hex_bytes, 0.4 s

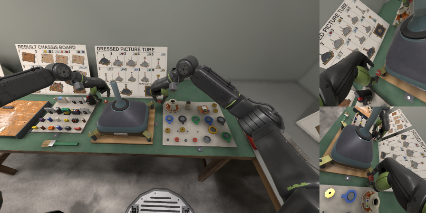R -3 412 422, 0 100 -1, -93 0 38, 8, tips 15 30 125, 15 60 126, 7 45 63, -10 43 56, -22 42 51. L -299 437 473, 1 100 2, -66 2 -75, 19, tips 15 -23 124, 15 -71 126, 7 -44 74, -10 -40 66, -22 -40 59. Base. Head 2 47. Camera 524, 0 73 68, 100 0 0

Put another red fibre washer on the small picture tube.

6ADA5E8397EF7FA7C8FFF8008008008008008008008008008008008008008008007FE804800800800800CDB800800800800800800800800800800800800800800800800800800800800
